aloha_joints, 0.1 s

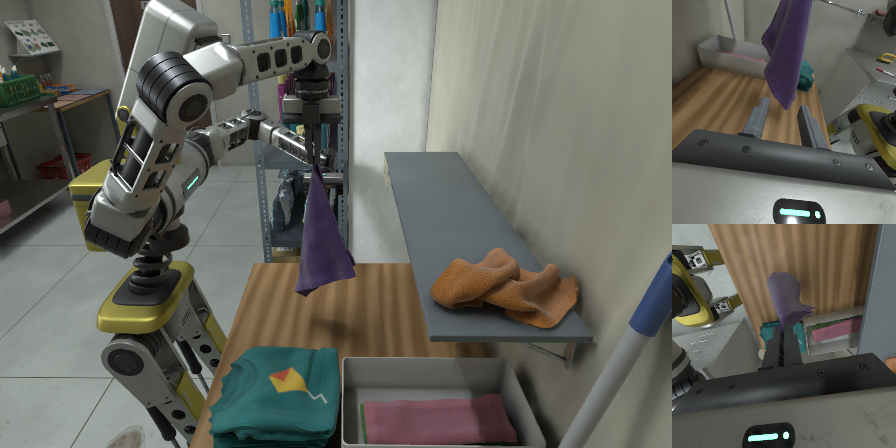R joints 149 12 -120 79 -34 95 -38, 392 -52 1271, 0 -4 -100, 100 1 0, 3. L joints 97 74 -113 107 -11 54 -98, 392 168 1064, 0 -96 -27, -100 0 0, 41. Torso joints 443. Base. Camera 462 -931 1559, -3 89 -45, 100 3 -1
[1.701, 1.292, -1.975, 1.875, -0.195, 0.946, -1.715, 0.37, 2.603, 0.204, -2.088, 1.373, -0.588, 1.667, -0.659, 0.03, 0.443, 0.000, 0.000, 0.000]

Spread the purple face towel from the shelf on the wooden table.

[1.700, 1.292, -1.975, 1.874, -0.195, 0.946, -1.716, 0.37, 2.603, 0.204, -2.088, 1.373, -0.588, 1.667, -0.659, 0.05, 0.443, 0.000, 0.000, 0.000]
